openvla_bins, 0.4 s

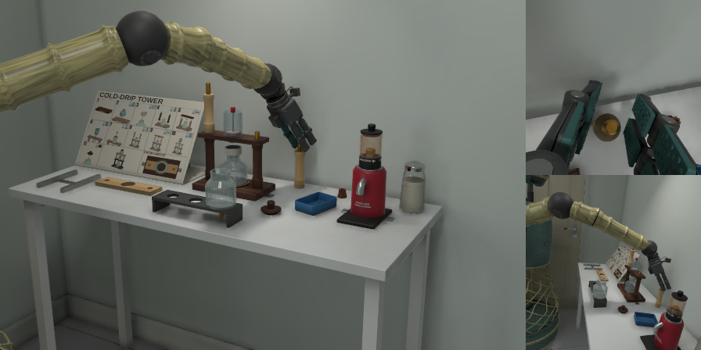R 116 -101 1972, 46 70 55, 57 24 -79, 38. Camera 631, 0 -96 -30

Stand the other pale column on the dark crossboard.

128 128 128 128 128 128 0
